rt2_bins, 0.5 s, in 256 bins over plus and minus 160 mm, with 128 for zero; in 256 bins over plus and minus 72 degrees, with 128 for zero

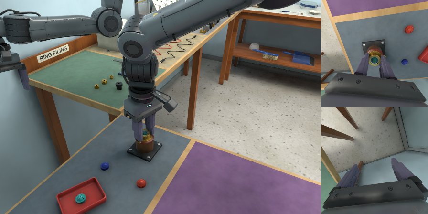R 479 -460 98, 13 10 -99, 99 -12 12, 94. L 415 33 66, 0 0 -100, 95 -31 0, 32. Base. Camera 855 318 515, -73 -39 -57, -47 88 1

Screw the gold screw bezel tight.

0 128 128 128 128 128 128 0 128 128 128 129 128 24 198 128 128 128
